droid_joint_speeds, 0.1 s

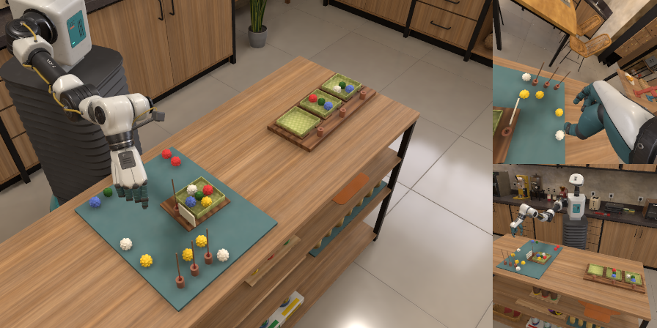R joints 77 25 48 -8 -86 25, 649 -541 213, 0 0 -100, 67 -74 0, 28, tips 15 17 125, 15 76 125, 7 43 74, -10 40 66, -22 39 59. Torso joints 256. Base. Camera 1171 -1162 1095, -26 66 -71, 93 36 0

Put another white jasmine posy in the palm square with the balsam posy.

[0.01, 0.00, -0.04, 0.00, 0.02, 0.00, 0.71, 0.000, 0.000, 0.000, 0.000, 0.000, 0.000, 0.000, 0.000, 0.000, 0.000, 0.000, 0.000, 0.000, 0.000, 0.000, 0.000, -0.012, -0.022, -0.04]
